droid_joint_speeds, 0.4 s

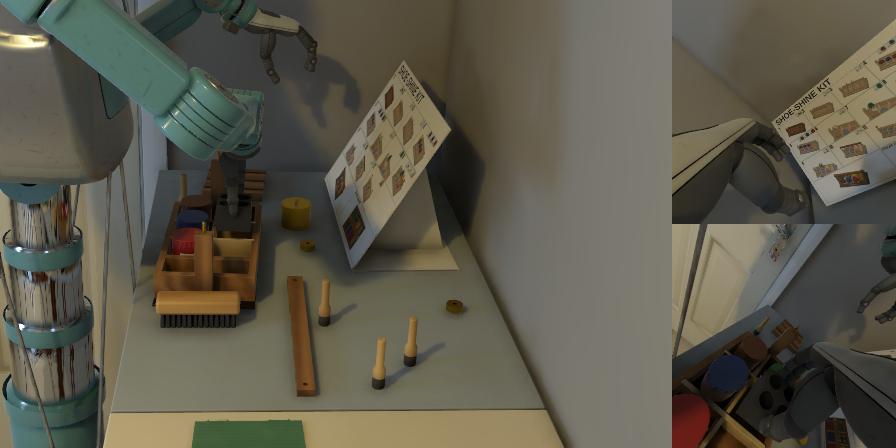R joints 54 11 -97 88 55 -40 -5, 309 100 109, 0 0 -100, 5 100 0, 54, tips 14 10 124, 24 78 125, 7 78 125. L joints -7 14 15 131 6 -72 14, 415 369 264, 28 8 -96, -91 -28 -30, 55, tips 16 -11 124, 24 -82 125, 6 -81 125. Torso joints 456. Base. Camera 325 -1510 800, 9 91 -41, 100 -8 5

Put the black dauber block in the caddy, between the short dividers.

[-0.07, -0.05, -0.03, -0.16, -0.01, 0.09, -0.07, 0.60, 0.000, 0.000, 0.000, 0.000, 0.000, 0.000, 0.000, 0.000, 0.000, 0.00, 0.00, 0.00, 0.00, 0.00, 0.00, 0.00, 0.43, 0.000, 0.000, 0.000, 0.000, 0.000, 0.000, 0.000, 0.000, 0.000, 0.000, 0.000, 0.000, 0.000]
